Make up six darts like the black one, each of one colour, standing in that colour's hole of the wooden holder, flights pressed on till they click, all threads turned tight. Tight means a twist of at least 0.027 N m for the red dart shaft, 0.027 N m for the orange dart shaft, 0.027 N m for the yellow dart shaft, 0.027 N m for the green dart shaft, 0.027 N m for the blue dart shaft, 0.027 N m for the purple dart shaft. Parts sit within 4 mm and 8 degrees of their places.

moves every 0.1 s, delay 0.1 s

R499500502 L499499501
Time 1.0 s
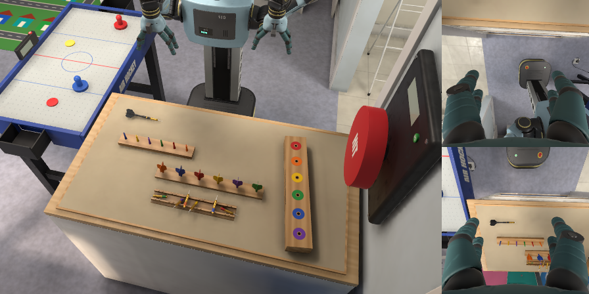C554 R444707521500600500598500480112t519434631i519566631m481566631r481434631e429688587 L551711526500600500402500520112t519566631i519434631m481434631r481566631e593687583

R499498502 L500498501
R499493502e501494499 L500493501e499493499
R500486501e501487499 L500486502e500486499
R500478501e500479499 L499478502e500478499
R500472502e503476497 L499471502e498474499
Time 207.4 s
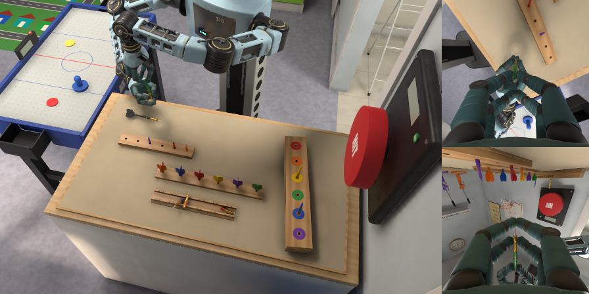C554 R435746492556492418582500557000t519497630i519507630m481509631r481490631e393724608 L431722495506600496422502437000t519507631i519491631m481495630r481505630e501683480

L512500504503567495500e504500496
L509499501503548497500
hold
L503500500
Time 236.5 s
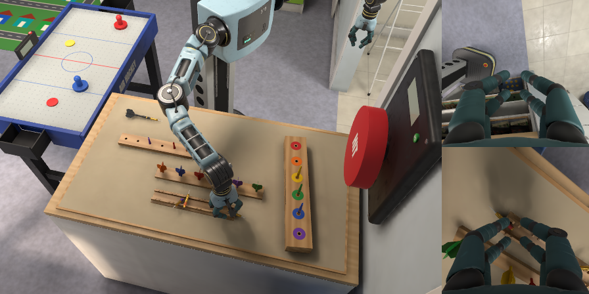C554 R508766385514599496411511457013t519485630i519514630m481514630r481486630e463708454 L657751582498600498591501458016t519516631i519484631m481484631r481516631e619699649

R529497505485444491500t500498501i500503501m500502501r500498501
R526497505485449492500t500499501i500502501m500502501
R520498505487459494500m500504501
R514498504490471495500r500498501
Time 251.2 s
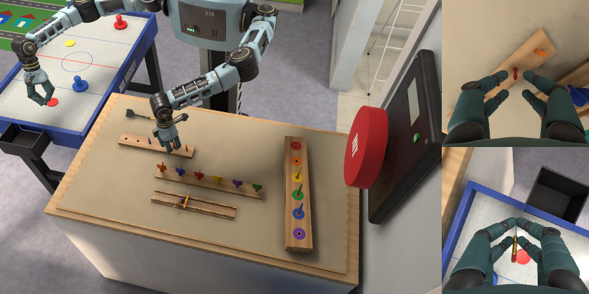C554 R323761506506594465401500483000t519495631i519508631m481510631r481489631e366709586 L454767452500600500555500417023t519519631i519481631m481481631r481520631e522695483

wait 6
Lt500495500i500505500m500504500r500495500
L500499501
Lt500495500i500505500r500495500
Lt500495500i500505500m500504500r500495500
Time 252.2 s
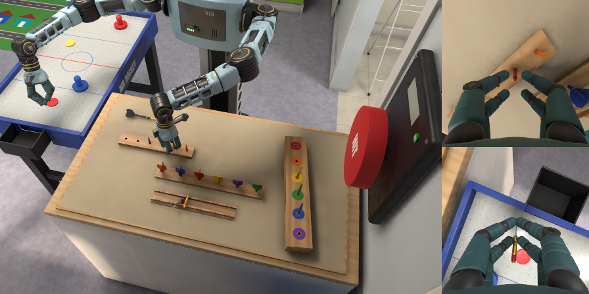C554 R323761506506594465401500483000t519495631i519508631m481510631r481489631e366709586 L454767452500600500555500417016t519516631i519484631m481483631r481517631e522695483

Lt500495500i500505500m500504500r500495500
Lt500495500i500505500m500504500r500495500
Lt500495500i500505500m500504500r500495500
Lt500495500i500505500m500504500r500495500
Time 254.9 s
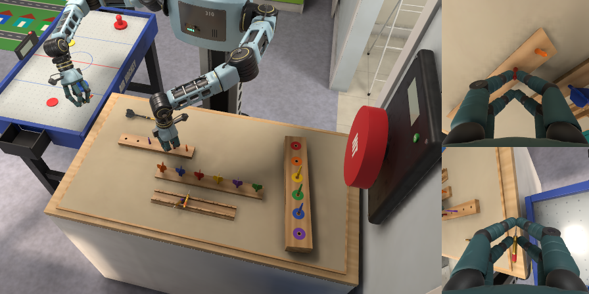C554 R366758500529582451420549534000t519495631i519508631m481510631r481489631e367704601 L453767452500600500555500417000t519507630i519491631m481494630r481504630e522696484

R576497494504523470500
R577497494505522470500
R577498495506521469500
R578498495507520468500
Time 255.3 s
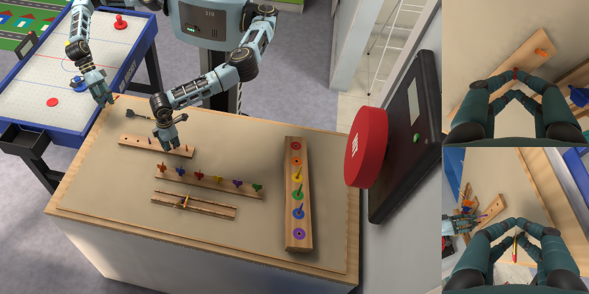C554 R392757497542573445452569555000t519495631i519508631m481510631r481489631e367703603 L453767452500600500555500417000t519507630i519491631m481494630r481504630e522696484

R579499495508519468500
R579499494509518468500
R581499494509516468500
R581498494510515467500e502526473
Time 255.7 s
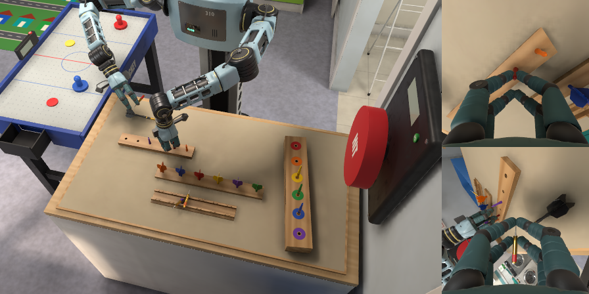C554 R418757495553560441493573568000t519495631i519508631m481510631r481489631e367707600 L453767452500600500555500417000t519507630i519491631m481494630r481504630e522696484

R582498495511514467500
R583497495512513467500
R584497495513512467500
R585497495514510467500
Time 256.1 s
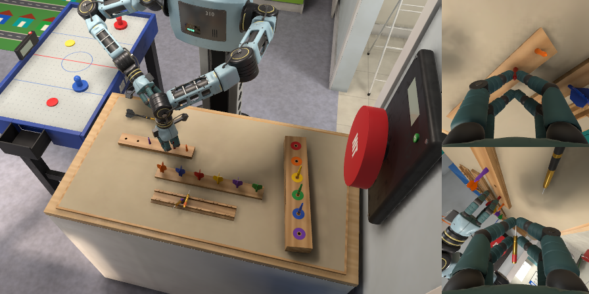C554 R446756493563546438531559575000t519495631i519508631m481510631r481489631e368717591 L453767452500600500555500417000t519507630i519491631m481494630r481504630e522696484

R585497495515509467500
R582497495515508468500 Lt500487494i500523487
R576496494514507470500e557568484
R561496495511506476500e552552489
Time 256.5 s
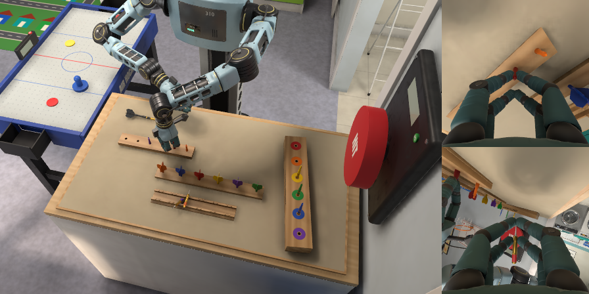C554 R474755490572531437556528578000t519495631i519508631m481510631r481489631e379739581 L453767452500600500555500417000t519507630i519491631m481494630r481504630e522696484

R544497497509504483500
R525498499505502490500
hold
hold
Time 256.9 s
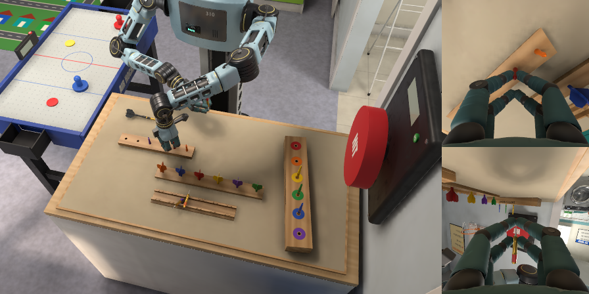C554 R488754489574522437563509577000t519495631i519508631m481510631r481489631e394753578 L454767452500600500555500417000t519508630i519491631m481494630r481504630e522696484

hold
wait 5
L501490501
L501481501500499500500
L502478502500496500500
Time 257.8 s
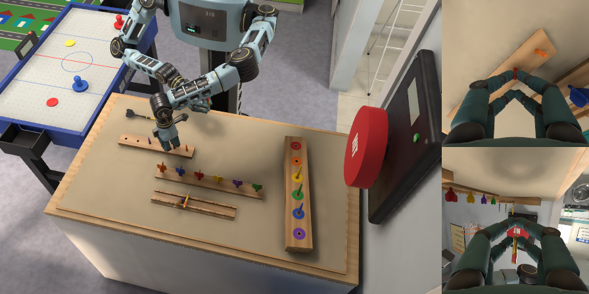C554 R488754489574522437563509577000t519495631i519508631m481510631r481489631e394754578 L454766452500600500555500417000t519508630i519491631m481494630r481504630e522695484

L504480504500490500500
L510480507499478499500
R501500501 L515475509498465499500e516478498
L521471513498452499500e522473498
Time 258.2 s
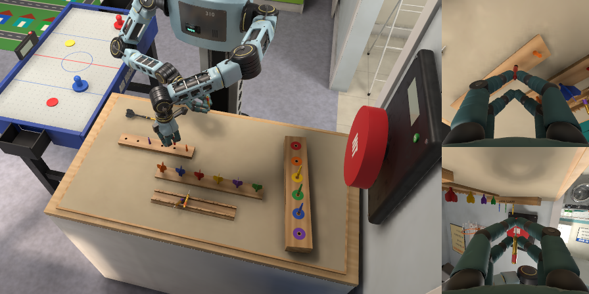C554 R488754489574522437563509577000t519495631i519508631m481510631r481489631e394754578 L455759453500600500564500423000t519508630i519491631m481494630r481504630e524692483

L525470516498444499500e526471500
L528470520497439499500e528472501
L530472522497437499500e529473503
L530473524497436499500e529473505
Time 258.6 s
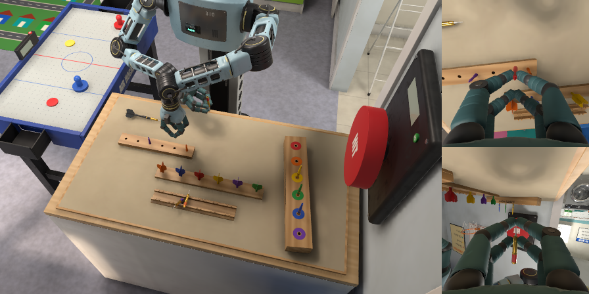C554 R488754489574522437563509577000t519495631i519508631m481510631r481489631e394754578 L462750457502600497597497474000t519508630i519491631m481494630r481504630e533682483

L530474525496436500500e527473507
L529475527496436500500e526473510
L528476529495436501500e525473512
L526478531495436501500e523475513
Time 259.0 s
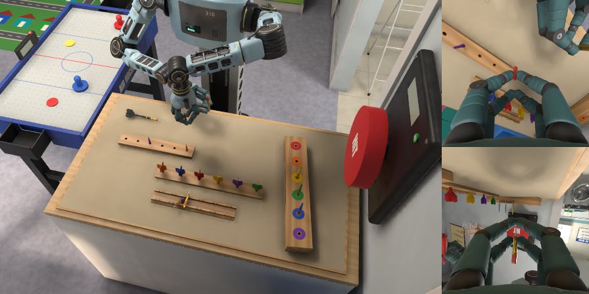C554 R488754489574522437563509577000t519495631i519508631m481510631r481489631e394754578 L472741465505600494588498547000t519508630i519491631m481494630r481504630e543672485

L525479532495436501500e521474515
L523480532494437502500e518474517
L522481533494437502500e516474519
L519482533493437503500e513475520
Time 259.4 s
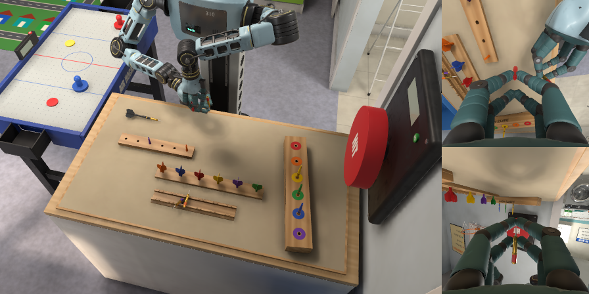C554 R488754489574522437563509577000t519495631i519508631m481510631r481489631e394754578 L481733475507599492532505595000t519508630i519491631m481494630r481504630e551663490

L518484533493436503500e510475521
L515486533492436503500e507475522
L514489532492438503500e504476523
L511493528493444503500e502478521
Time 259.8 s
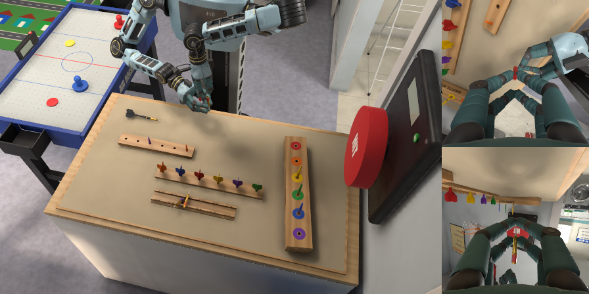C554 R488754489574522437563509577000t519495631i519508631m481510631r481489631e394754578 L487728486510599490459513590000t519508630i519491631m481494630r481504630e556654497

L509497522494453503500e500482518
L506501515496467502500
L504503509497480501500
hold
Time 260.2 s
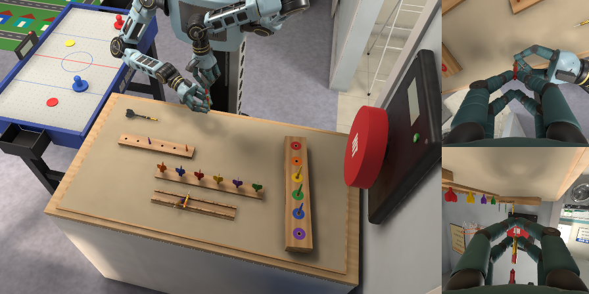C554 R488754489574522437563509577000t519495631i519508631m481510631r481489631e394754578 L491726494512599489416517552000t519508630i519491631m481494630r481504630e556647504

L501501502500496500500
hold
hold
hold
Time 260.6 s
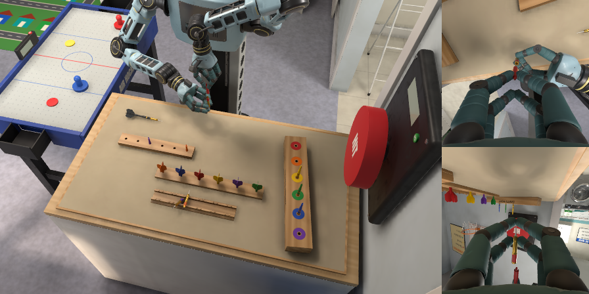C554 R488754489574522437563509577000t519495631i519508631m481510631r481489631e395754578 L491727495513598489412517544000t519508630i519491631m481494630r481504630e556647504

hold
Rt500503499i500496499
hold
Ri500496498 L499500502
Rt500502499
hold
L500499501
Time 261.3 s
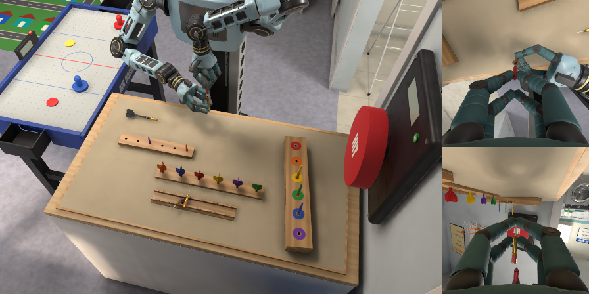C554 R488754489574522437563509577000t519495631i519508631m481510631r481489631e395754578 L491727495513599489412517544000t519508630i519491631m481494630r481504630e556647504

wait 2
L500500500499497501500
L499502500498494502500
L498504499498489503500
Ri500497499 L497505499498486503500
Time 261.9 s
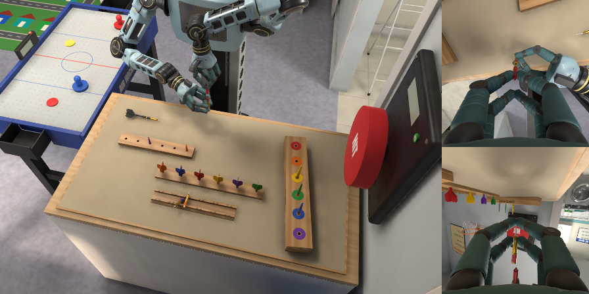C554 R488754489574522437563509577000t519495631i519508630m481510631r481489631e395754578 L491727495513599489410516541000t519508630i519491631m481494630r481504630e556647504

L498504499498486503500
L498503499499488502500
hold
L500501501500496501500
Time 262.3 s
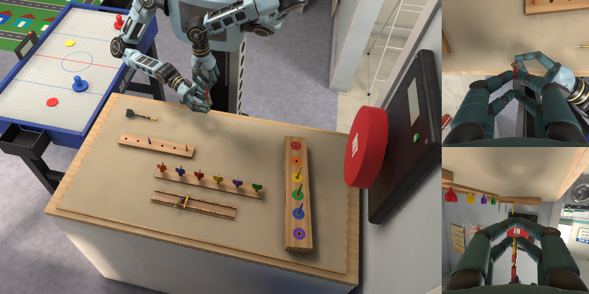C554 R488754489574522437563509577000t519495631i519508631m481510631r481489631e395754578 L490729494511599488405514527000t519508630i519491631m481494630r481504630e555646505

L500500501
hold
hold
hold
hold
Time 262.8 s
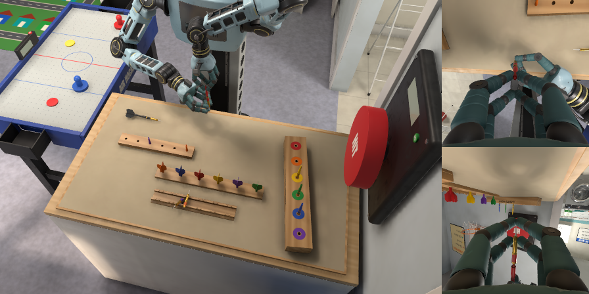C554 R488754489574522437563509577000t519495631i519508631m481510631r481489631e395754578 L490729494511599489404513523000t519508630i519491631m481494630r481504630e554646505

L501500501
L501501501499501499500
L501502501
L500503501
L500503500
L501502500501504500500
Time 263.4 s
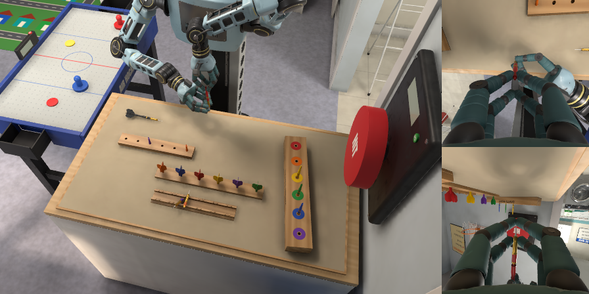C554 R488754489574522437563509577000t519495631i519508631m481510631r481489631e395754578 L490730494512599488404514524000t519508630i519491631m481494630r481504630e554646505

L505501499503523498500
L508500498505545495500e513512490
R501499501 L510499496506562493500e516516488
L509499494506569493500e517518487
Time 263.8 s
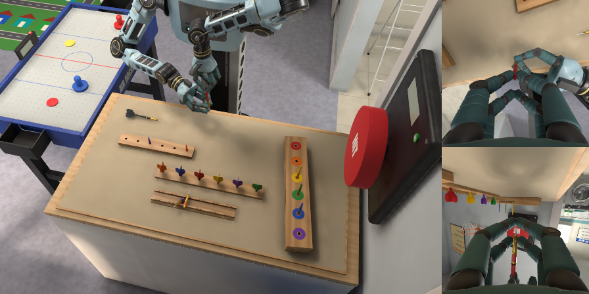C554 R488754489574522437563509577000t519495631i519508631m481510632r481489631e395754578 L491730493511599488417516553000t519508630i519491631m481494630r481504630e556648503

L507498492506570493500e516520486
L505498490507570493500e514520486
L503499490507570493500e511519487
L501499489507571492500e508518487
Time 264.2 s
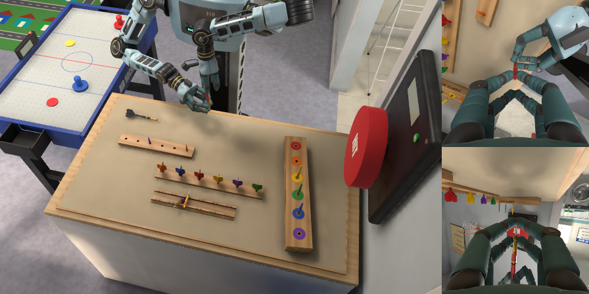C554 R488754489574522437563509577000t519495631i519508631m481510632r481490631e395754578 L493730490509599488485514598000t519508630i519491631m481494630r481504630e562654498

L498499490506571493500e504517488
L496499491506571493500e500517488
L494499492507571493500e497515489
L492500493507571492500e494514489
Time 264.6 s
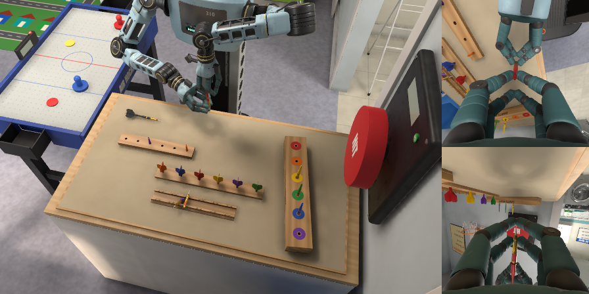C554 R488754489574522437563509577000t519495631i519508631m481510632r481490631e395754578 L493729486507599488563504577000t519508630i519491631m481494630r481504630e564660494

L490500495506571492500e491513489
L489501497506571493500e490512490
L489501499506570493500e489511490
L489501502507570493500e488511491
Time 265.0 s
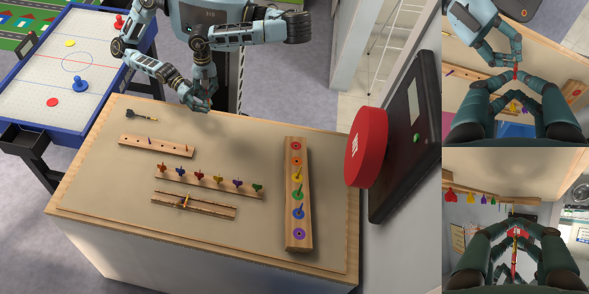C554 R488754489574522437563509577000t519495631i519508631m481510632r481490631e395754578 L489730485507599490600493504000t519508630i519491631m481494630r481504630e561665491

L489501505507570493500e488510491
L490502507507571493500e488510492
L492501508507571493500e489509493
L494501510506571493500e490509494
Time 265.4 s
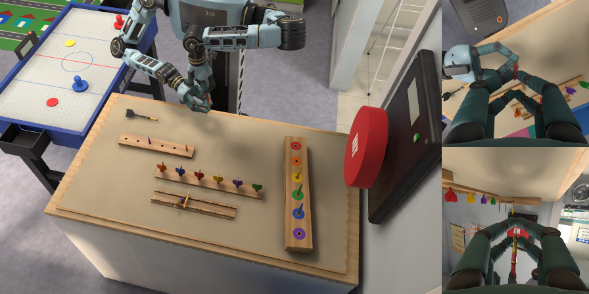C554 R488754489574522437563509577000t519495631i519508631m481510632r481490631e395754578 L486730486509599492569488429000t519508630i519491631m481494630r481504630e557668488

L496501512506571493500e491508495
L498501513507571493500e493509495
L500501513507570493500e495510495
L503501512507570493500e497510496
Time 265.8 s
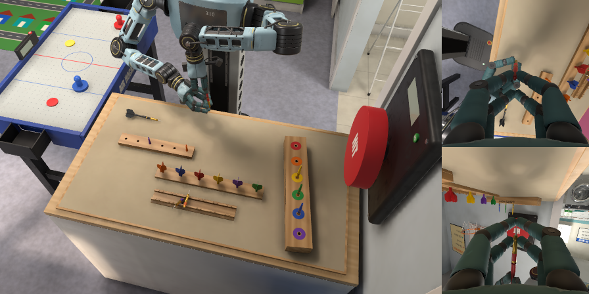C554 R488754489574522437563509577000t519495631i519508631m481510632r481490631e395754578 L484731489510599492492493401000t519508630i519491631m481494630r481504630e554671486

L505501511507571493500e501510496
L507500510507571493500e502509497
L509500508507571493500e506510497
L510500507506567493500e506509498
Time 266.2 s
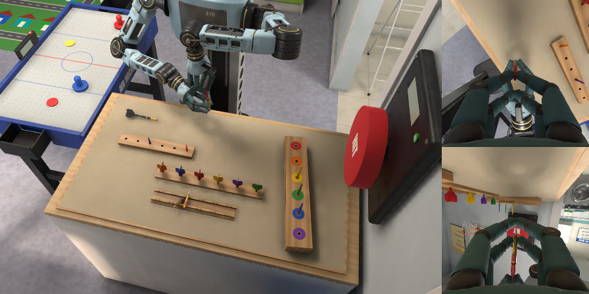C554 R488754489574522437563509577000t519495631i519508631m481510632r481490631e395754578 L486731493511599491420504440000t519508630i519491631m481494630r481504630e554674485

L507499504504547495500
L504500503502525497500
hold
hold
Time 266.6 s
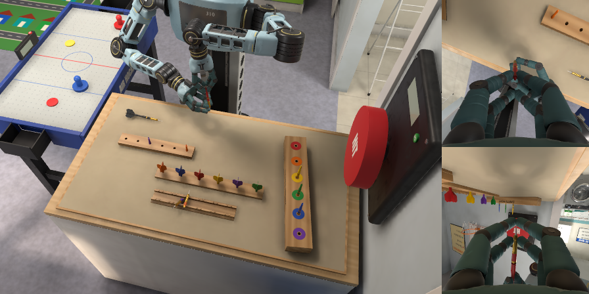C554 R488754489574522437563509577000t519495631i519508631m481510632r481490631e395754578 L488731494512599489401510487000t519508630i519491631m481494630r481504630e556677484

hold
Rt500501499r500506498
Rt500498499i500500499m500497498r500503498
Rt500492500i500505500m500502499r500498499
Rt500489501i500509501m500505500r500495500
Rm500506500r500494500
